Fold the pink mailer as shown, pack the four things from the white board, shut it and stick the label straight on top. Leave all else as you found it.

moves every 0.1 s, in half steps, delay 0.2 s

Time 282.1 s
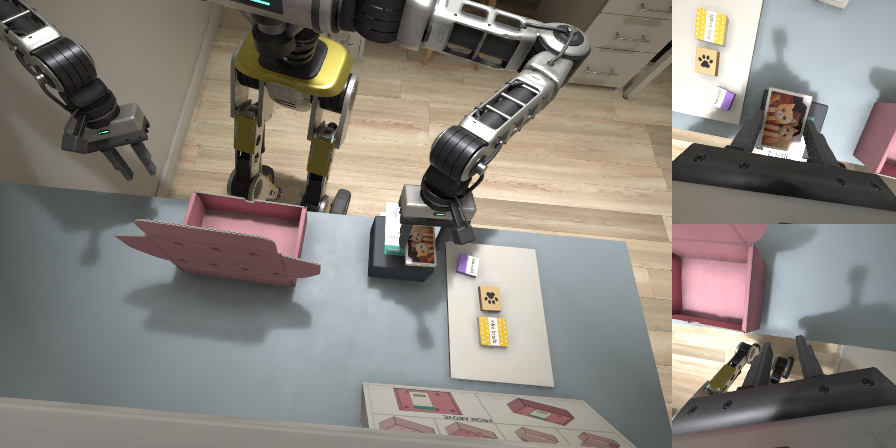C566 R415660343516595474404509475033e352596404 L539659312499597474400500506055e594611373

L367498526502502501500e434454400
L364506526502504501500e419462397
L363508523e399466399
L364510522501502503500e383472408
L364512519502502501500e377482418
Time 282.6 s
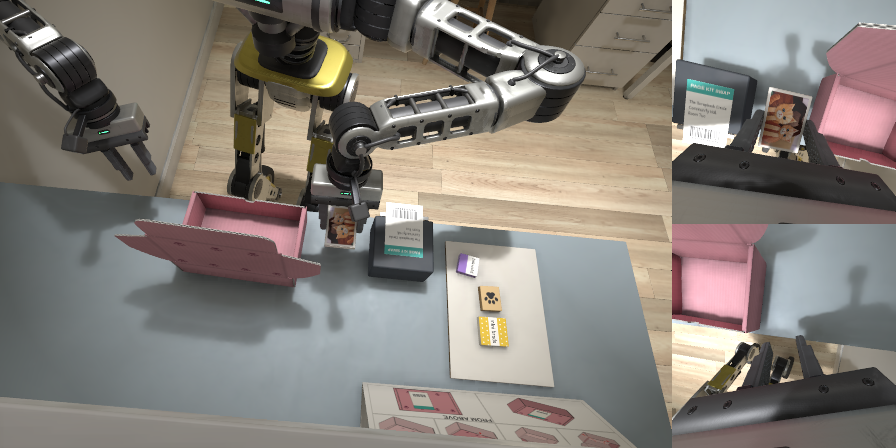C566 R415660342516595474404509475033e352596404 L502659319499597474400501509055e574599346

L364514515502504501500e368490431
L364516512e363496447
L364516507501502503500e365502462
L362518503501504503500e363510476
L371516500e376512489
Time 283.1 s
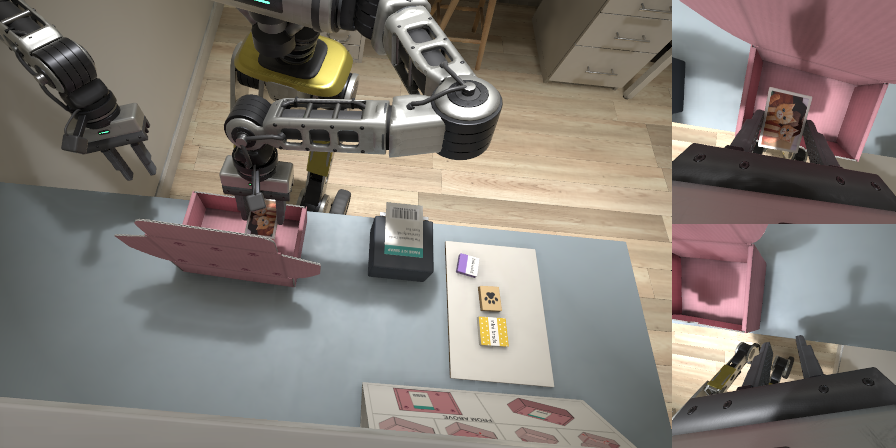C566 R415660343516595474404509475033e352596404 L466664323498597476401500511055e538597329

L419510500
hold
L500498496
hold
hold
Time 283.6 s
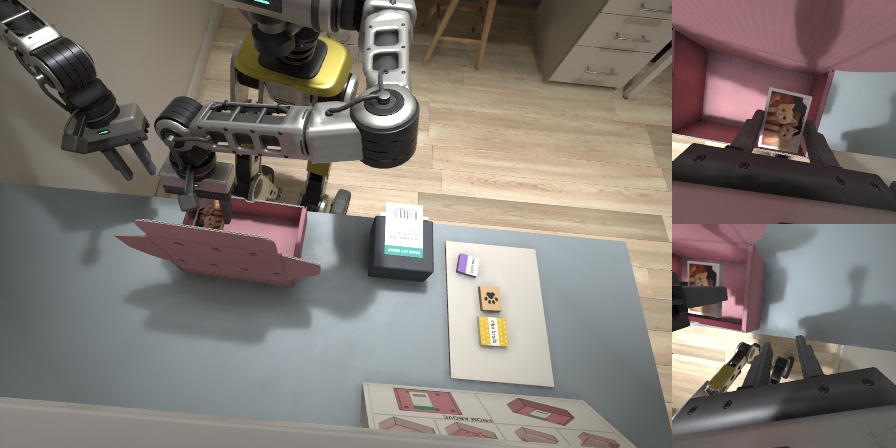C566 R415659343516595474404509475033e352596404 L448666324497597476401500512055e520599328

hold
hold
L501498498
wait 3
L498526477
L496552459
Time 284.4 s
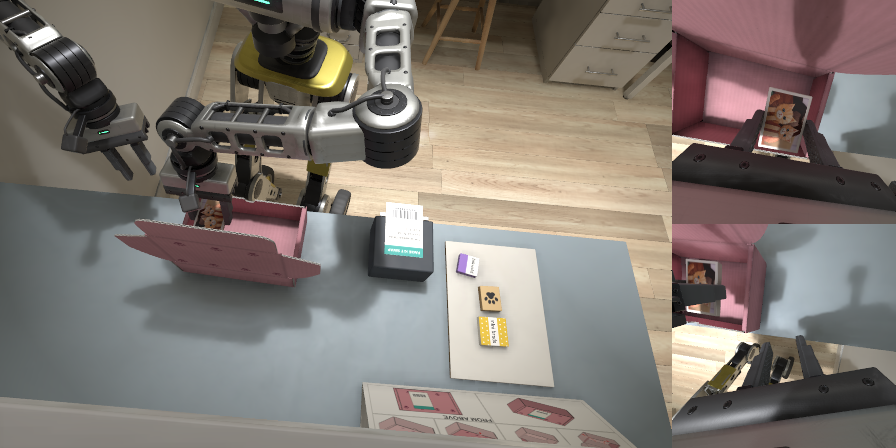C566 R415660343516595474404509475033e352596404 L448666323497597476401499512055e521599328

L496566459
L495564471
L498562484
L499558494e488528500
L500546500e490520501
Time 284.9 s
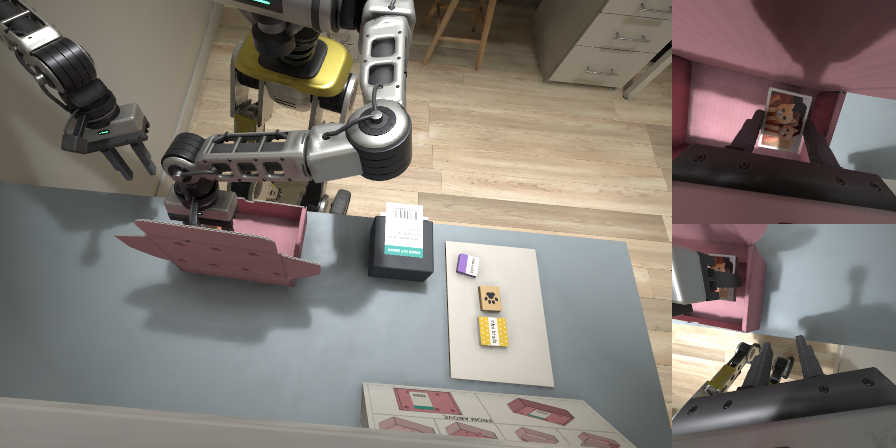C566 R415660343516595474404509475033e352596404 L447680315497597476401500512055e519608327

L499532502e497514501
L500516500
L500504500500500500509
L500500500
hold
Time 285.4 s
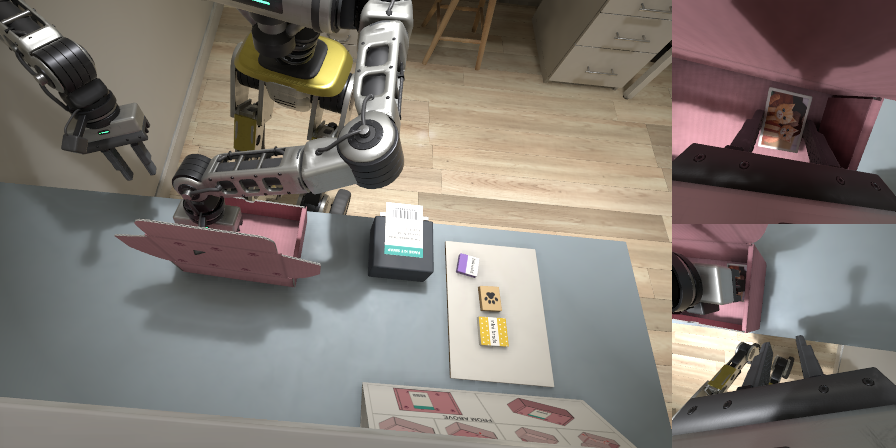C566 R415660342516595474404509475033e352596404 L447689315497597476401500512055e517612327

hold
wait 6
L501464503
L501428503
L499412502
L506418502e515452503
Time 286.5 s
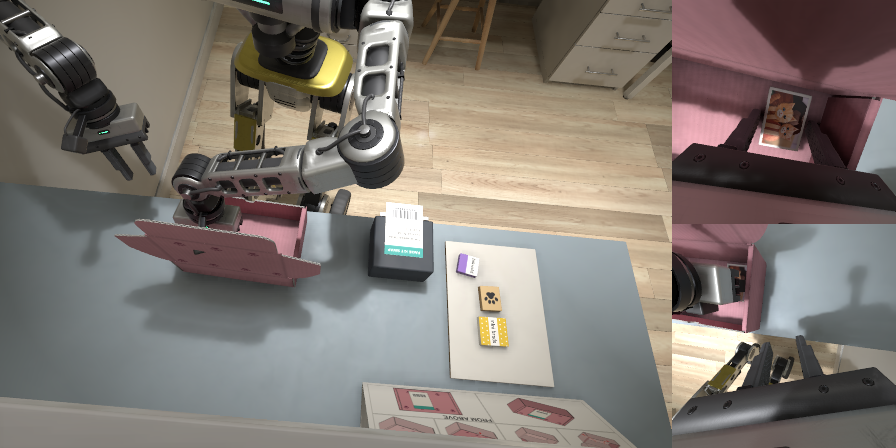C566 R415660342516595474404509475033e352596404 L447684315496597476401499512064e519608327

L532432499501500498500
L563448495503500499504
L595466490503498499500
L617480485503498499504
L626486482e623494527
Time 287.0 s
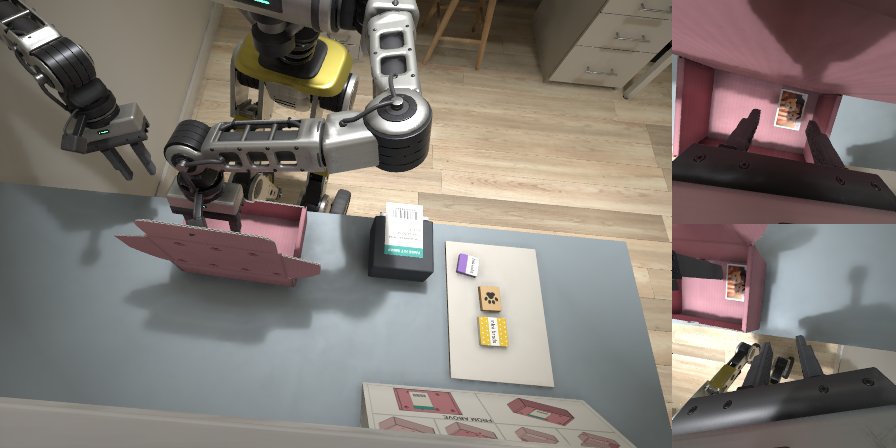C566 R415660343516595474404509475033e352596404 L457666315497597477401499512068e533599328

L629490481501498498500e618492538
L627492480501496498500
L627496477503498499505
L627498473501498498500
L627500470501498498500
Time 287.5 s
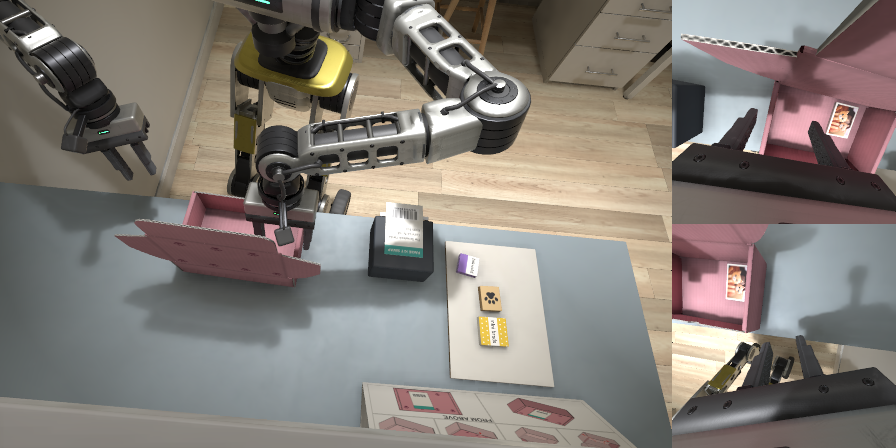C566 R415660343516595474404509475033e352596404 L487662310497597478401500510072e559599336

L625502469
L624504466500498500504
L624508463
L623510461498498499500
L622514460
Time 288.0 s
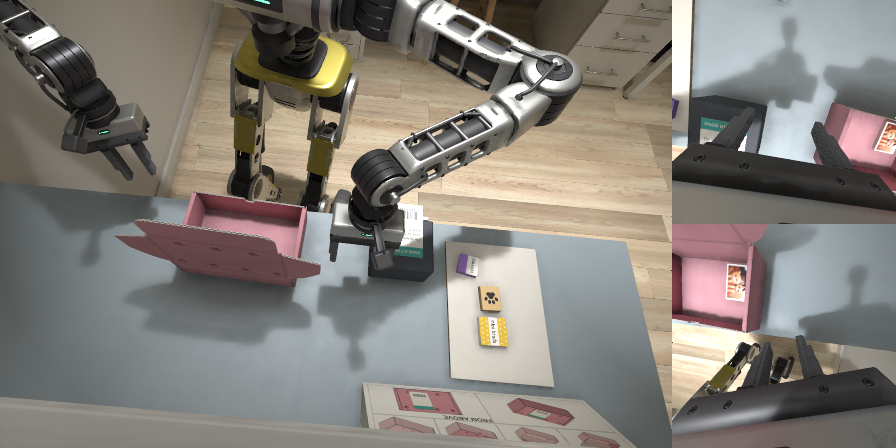C566 R415660343516595474404509475033e352596404 L524663301497598478400499509081e585606358

L620518458498498499500
L618520455
L617522452498498499500
L615526451e500498500
Re503496499 L615530448498498499500e493494486
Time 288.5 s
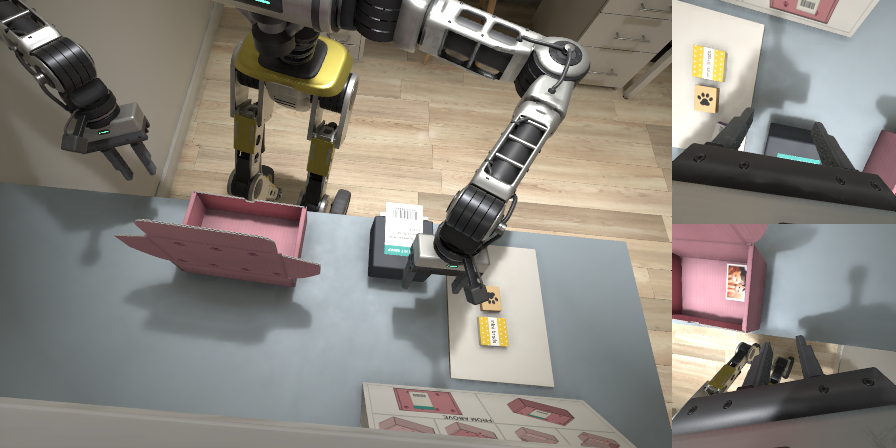C566 R415660343516595474404509475033e352596404 L554667291498597478400499508081e590609366

L611534446498498499500
L603532448497498498500
L564520468
L520506487
hold
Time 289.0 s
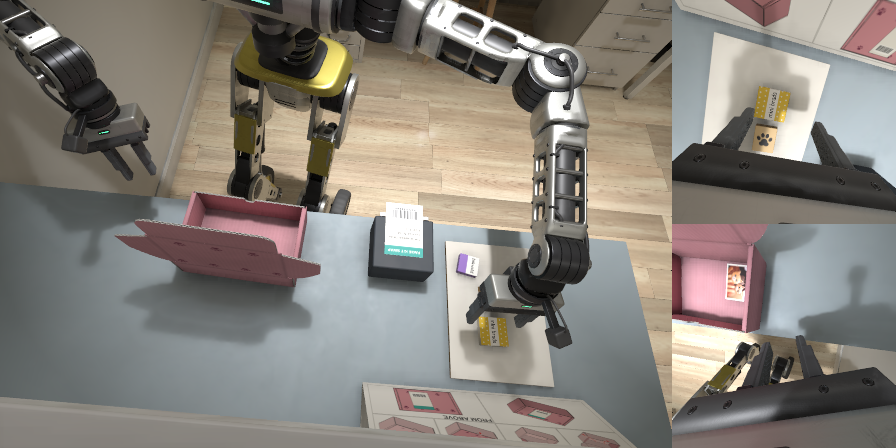C566 R415659342516595474404509475033e353595404 L586675277498597476400500506081e587609360

hold
hold
L500500500
L500516500500498500500
L498544499
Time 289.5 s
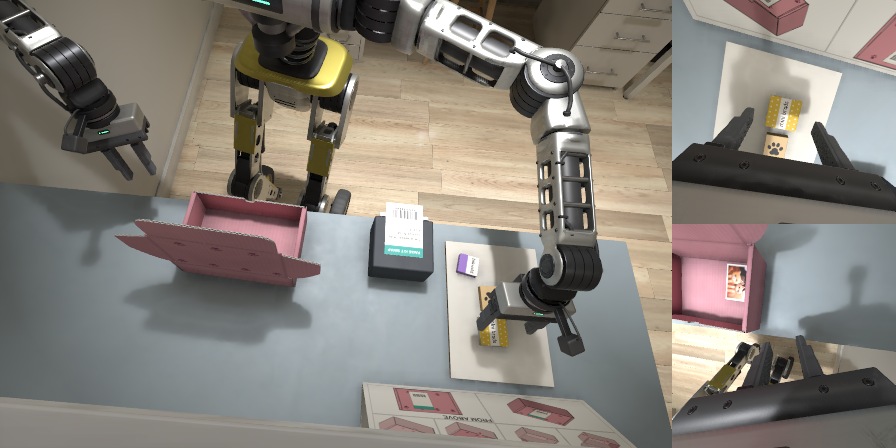C566 R415660343516595474404509475033e353595404 L587676276499597476400500506081e587609360

L498560499500498500500
L500556500500498500500
L500538500
L500516500
hold
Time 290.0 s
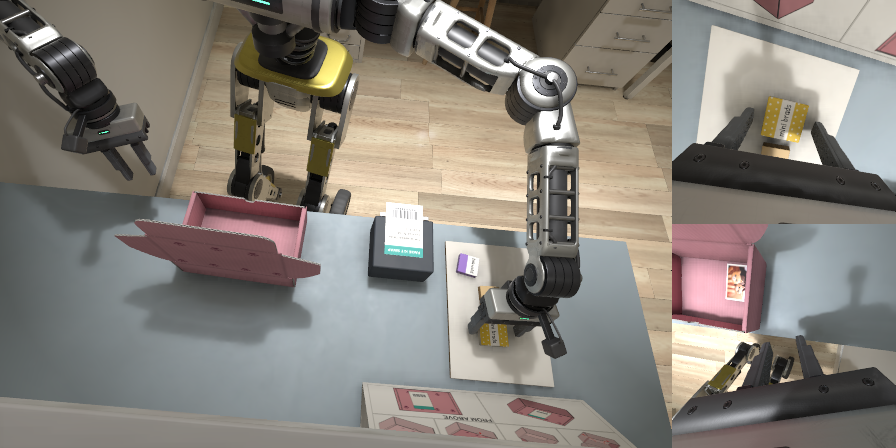C566 R415660343516595474404509475033e353595404 L587687276499597476400500504081e585612358

hold
L500502500500500500472
hold
hold
hold
hold
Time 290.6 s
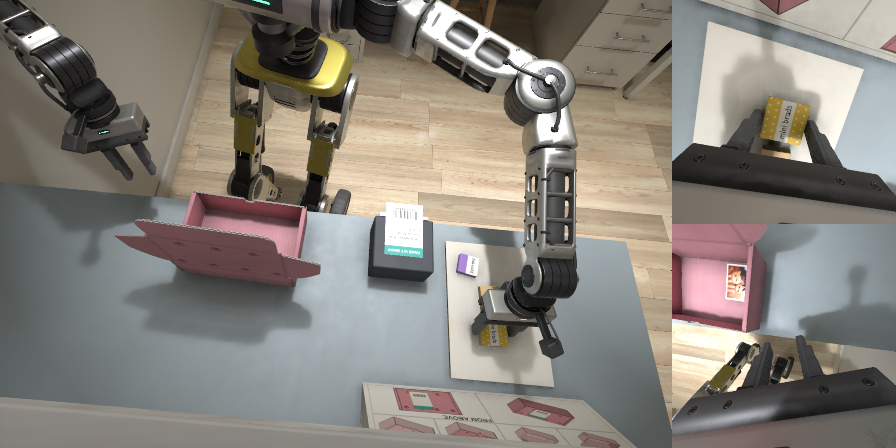C566 R415660343516595474404509475033e353595404 L587688276499597476400500504054e585612358

hold
L497468501
L488436504
L455424514
L422434525502502501500
L402442534
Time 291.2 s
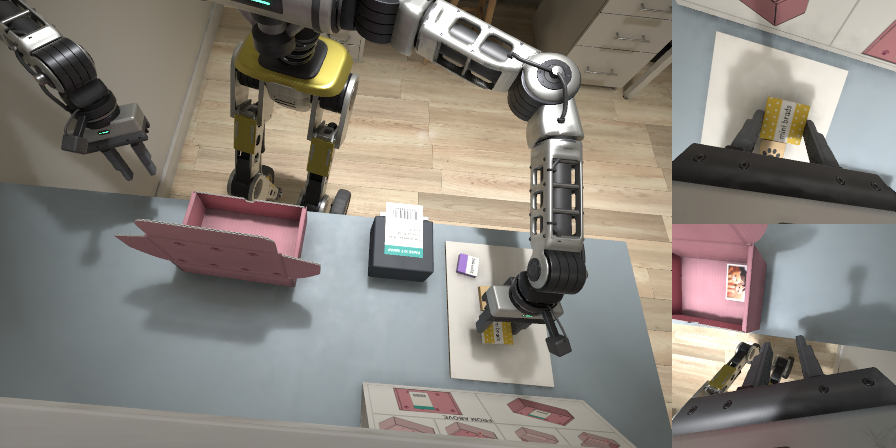C566 R415660343516595474404509475033e353595404 L583678277499597476400500504054e588610361

L393450540503502499500
L389458547503502499500e502488508
L386464550502504501500e500488500
L387472553e495492492
L388480556502504501500e489490484
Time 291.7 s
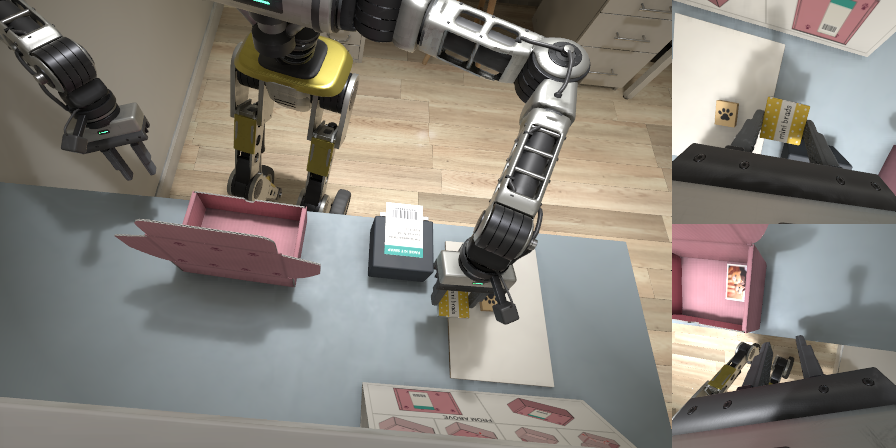C566 R415659342516595474404509475033e353595404 L554665289499597477400500506054e590608365

L386486558e483486475
L385492556500504500500
L384498554
L383504553502502501500
L382508550501502503500e442476439
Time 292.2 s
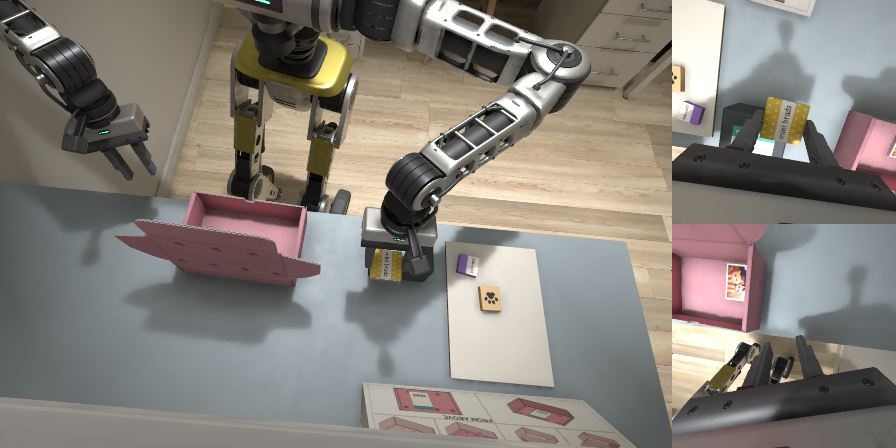C566 R415660343516595474404509475033e353595404 L524661303498597477400501509054e584604357

L383510548499504502500
L382510543
L380514539
L378516533500502500500
L386514529499502502500e392490449
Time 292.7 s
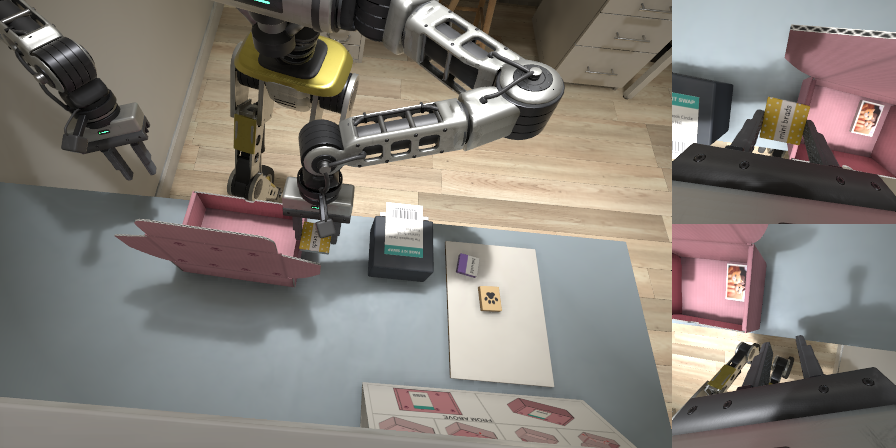C566 R415659343516595474404509475033e353595404 L492664316498597477401500511054e564600339

L428508520e432494473
hold
L500500500
hold
L500504496
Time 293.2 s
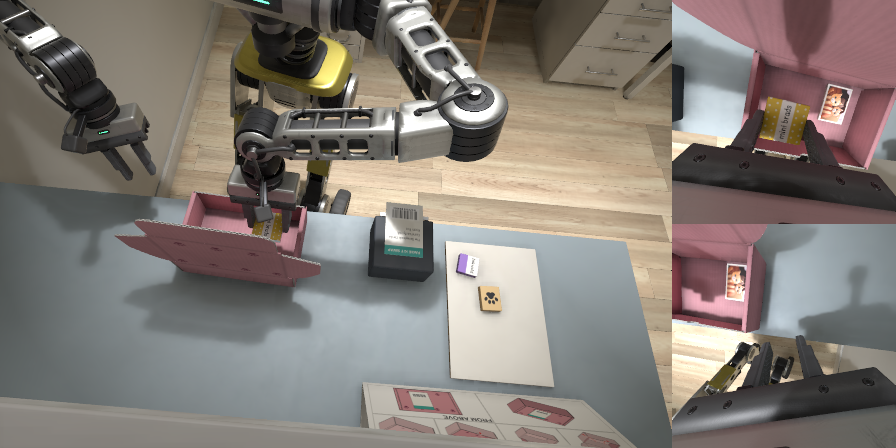C566 R415659343516595474404509475033e353595404 L476666320497597476401500512054e548599332

L499524473
L495546449
L493558445
L495560456
L496562476
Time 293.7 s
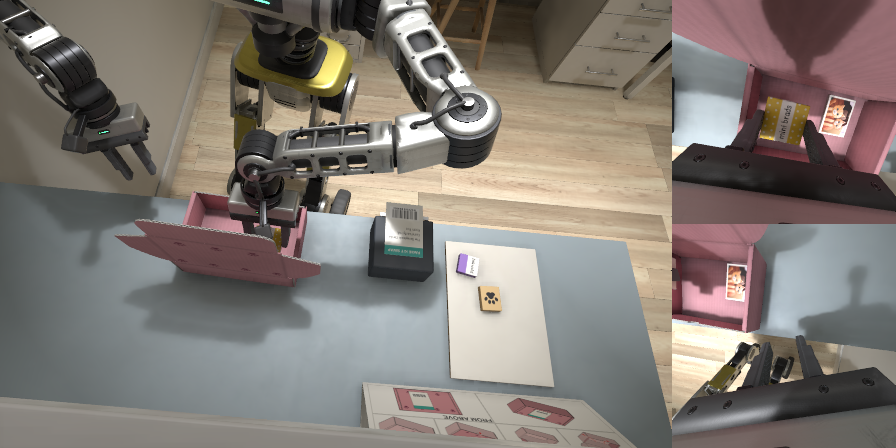C566 R415660342516595474404509475033e353595404 L475674311497597476401500512054e547603330

L499564490e484526495
L499552497
L500534500
L500516500
L501506503500500500509
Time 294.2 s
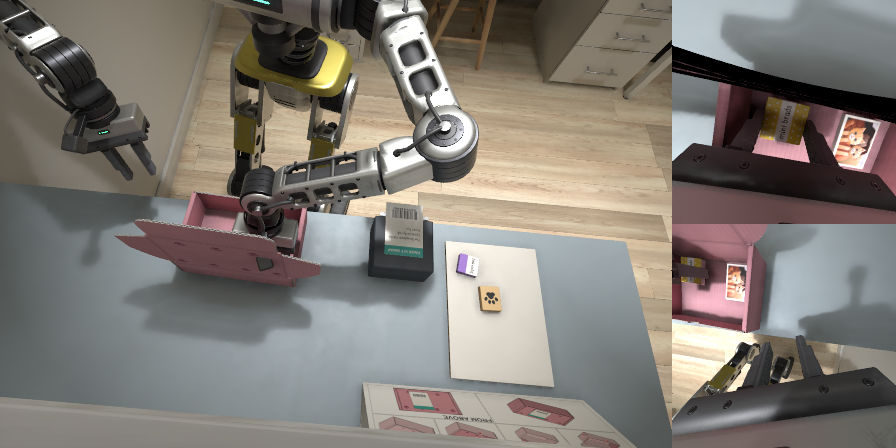C566 R415660342516595474404509475033e353595404 L475688308497597476401500512054e544609329

hold
L500500500
hold
hold
hold
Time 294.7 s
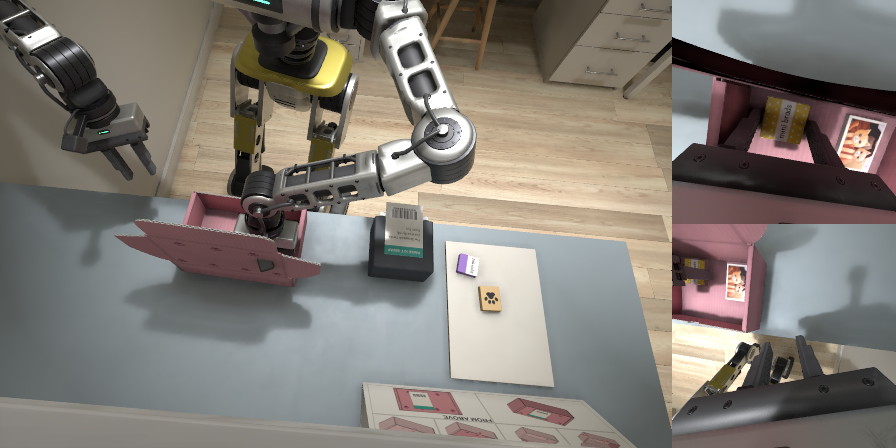C566 R415660343516595474404509475033e353595404 L475689308497597476401500512063e543611329

L501462506
L502426511
L503410514
L508416513e518456509
L536430507501502498500e543462518
L571446501e570474531
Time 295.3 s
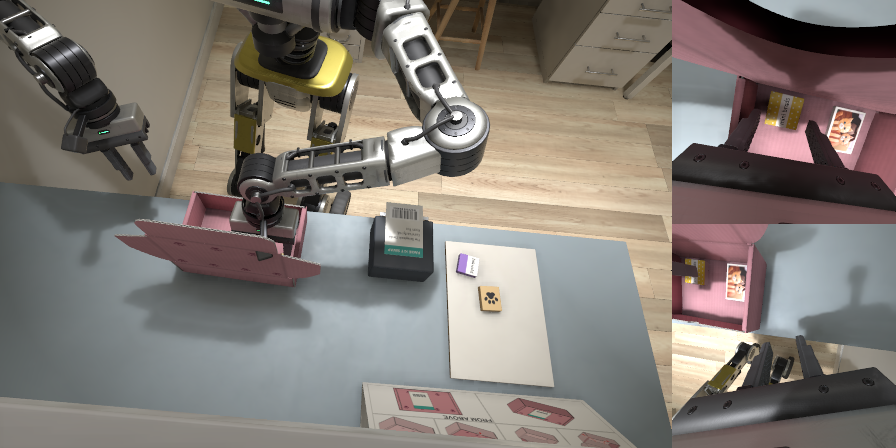C566 R415660343516595474404509475033e353595404 L475674311497597476401500512063e547602331

L605464496502504501500
L624476492502504501503
L632482495503504499500
L633482498501504498500
L633484500501504498500
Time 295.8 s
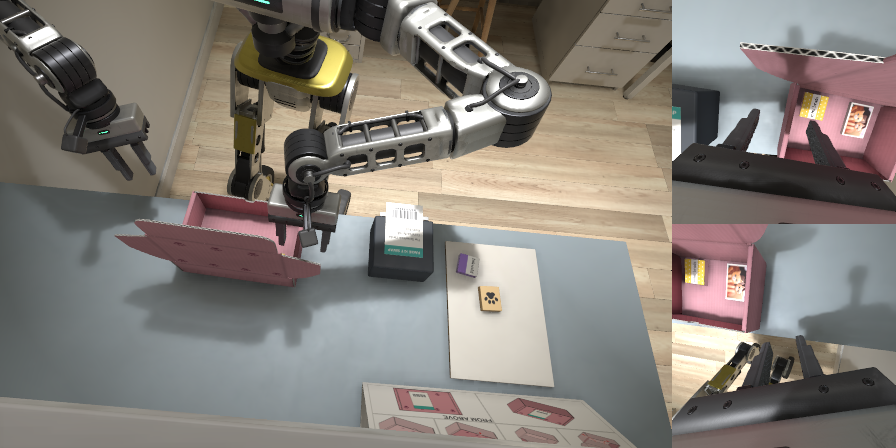C566 R415660343516595474404509475033e353595404 L499663310496597477401499515066e573601346

L635488502501504498500
L634492503501504498500
L634494503501504498500
L635502504501504498500
L633510505500504500500
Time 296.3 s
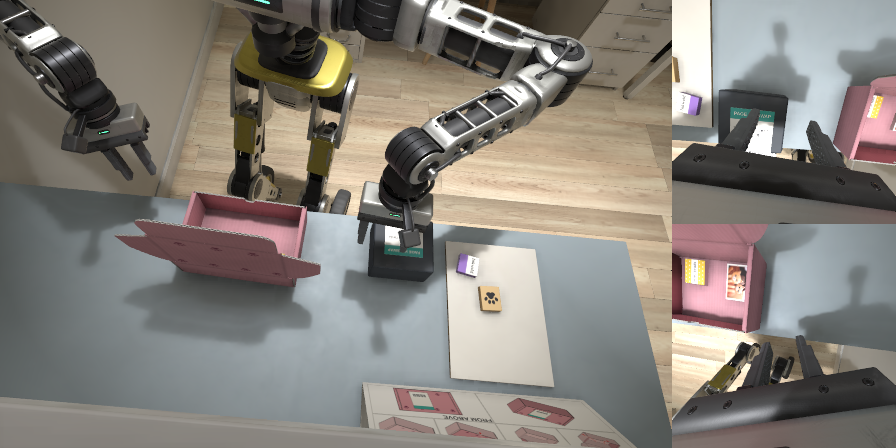C566 R415660343516595474404509475033e353595404 L535659311495597478402499519066e594610373

L629526503498506499500e518532579
L624540499498506499500e510532561
L607566493498506499500
L588582490498506499500
L550558492
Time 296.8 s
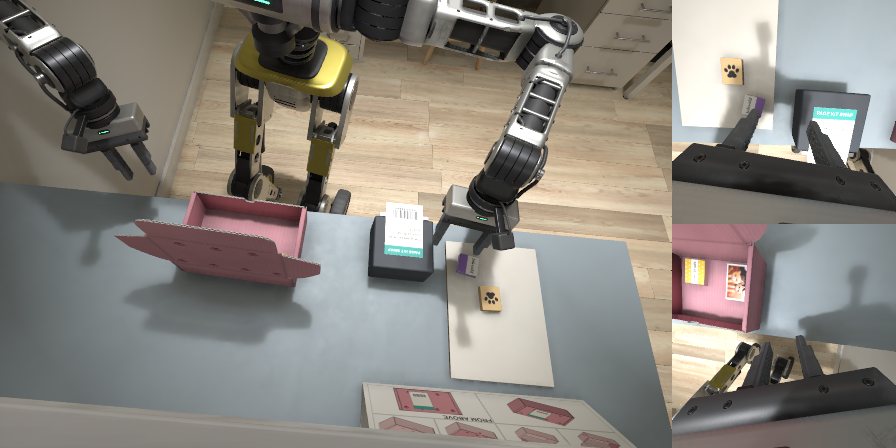C566 R415659343516595474404509475033e353595404 L567664311494597478403499523066e598616390

L517520496498502499500
hold
hold
hold
hold
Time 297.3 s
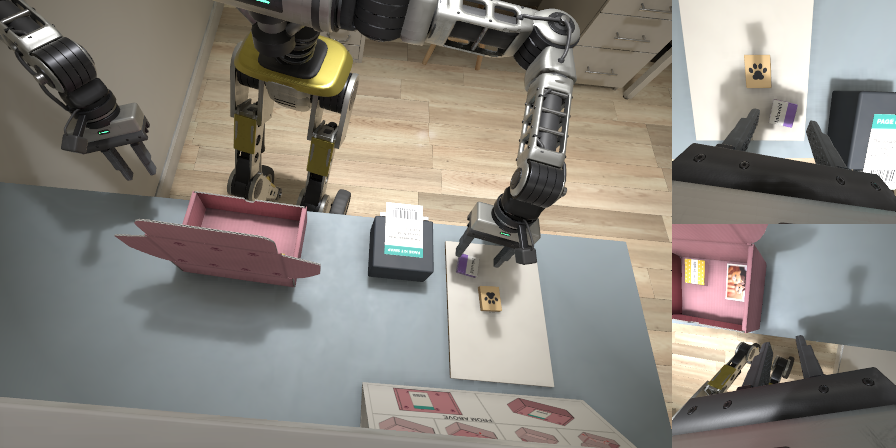C566 R415660343516595474404509475033e353595404 L579675310493597477404500526066e599617393

L498530499
L498558499
L500562500
L499548502
L501526503
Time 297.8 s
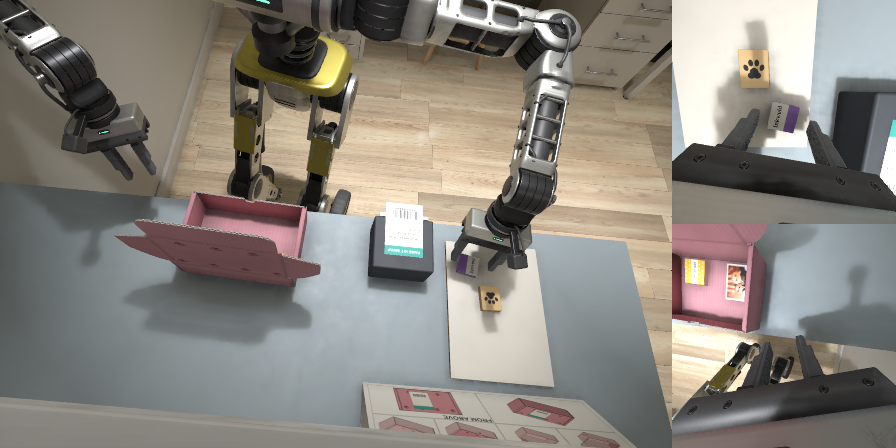C566 R415660342516595474404509475033e353595404 L579685310493597477404500526066e598616391

L500508500
hold
L500502500500500500473
hold
L500502500
hold
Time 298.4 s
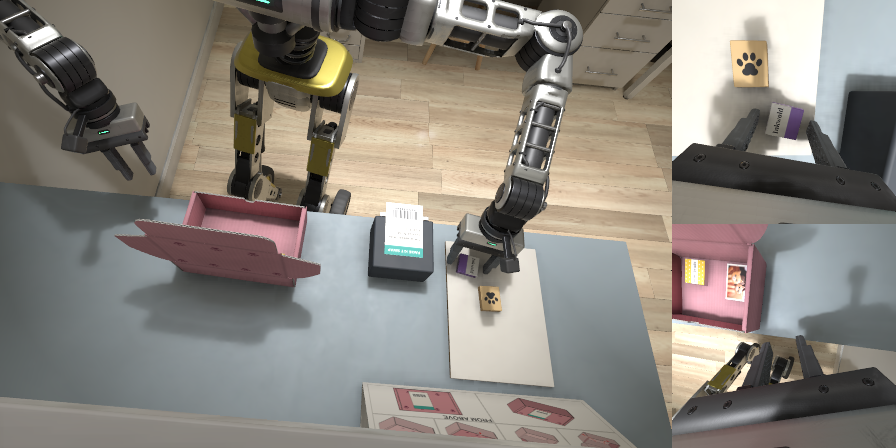C566 R415660343516595474404509475033e353595404 L579688310494597477403500526065e598616390

hold
hold
L498466499
L491428499e502508516
L467402503500498500500e500510507
L442398505500496500500
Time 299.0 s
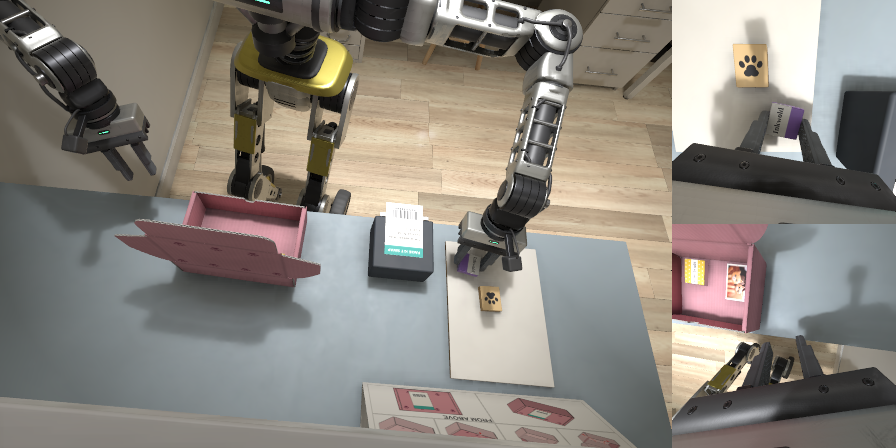C566 R415660342516595474404509475033e353595404 L578683310494597477404500526041e598616391

L415410507500496500500
L395426508500496500500
L382448509502494501500
L375464509
L370480509500496500500
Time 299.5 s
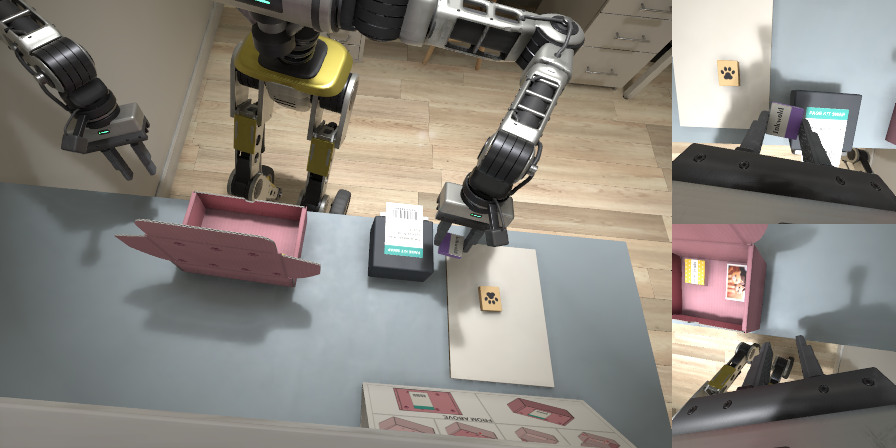C566 R415659343516595474404509475033e353595404 L554659312495597476402500522041e597614384

L369492511500496500500
L370502513499496502500e453464407
L370506513501496503500e440456404
L370510516502496501500e427462400
L370516516500496500500e414468401
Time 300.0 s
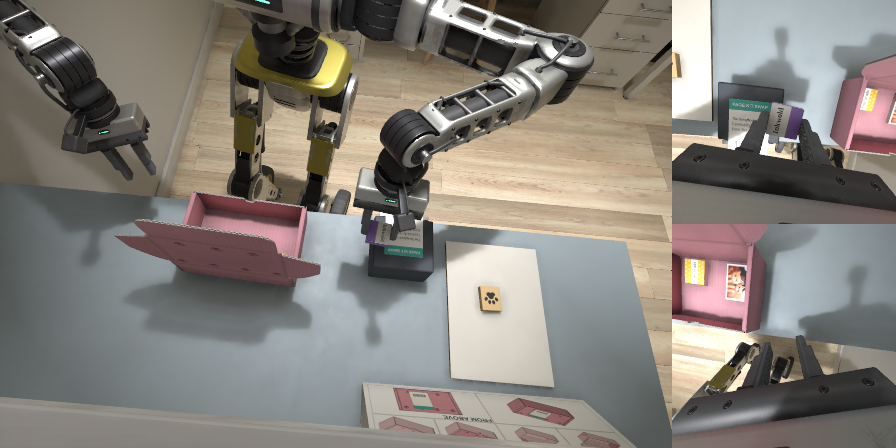C566 R415660342516595474404509475033e353595404 L523657315496597476402500519041e590607365

L371522519499496502500e398472408
L372522522499496502500
L372522524501496503500
L373522527501496503500
L372520532500496500500e367496452
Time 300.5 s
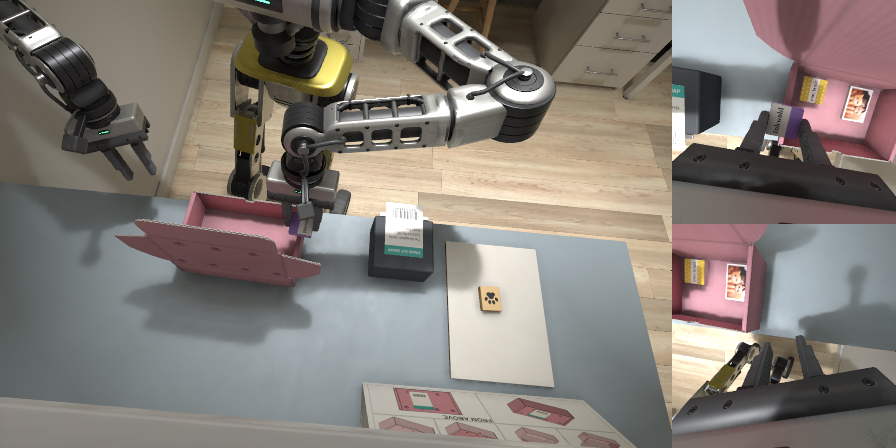C566 R415660343516595474404509475033e353595404 L485662321497597476401500515041e558598336

L381518533500496500500e373494468
L427512521e422500485
L476504508
hold
hold
